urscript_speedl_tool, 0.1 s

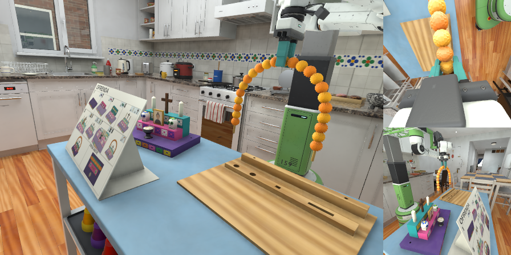R 293 -9 696, -4 100 -3, 75 5 66, 30. Base. Camera 375, 2 30 95, 100 -6 0

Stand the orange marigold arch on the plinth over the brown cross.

speedl(in_tool([0.242, -0.015, 0.011, -0.02, 0.00, -0.08]), a=5)
rq_move(255)
set_base([0.000, 0.000, 0.00])
